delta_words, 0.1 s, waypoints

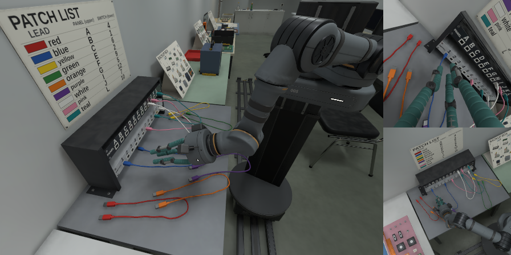R -122 441 388, -87 45 21, -44 -89 11, 23. Base. Camera 576, -1 63 77, 100 1 0

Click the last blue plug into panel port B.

R right 17 up 2 away 14 tipaway 1 B500500500
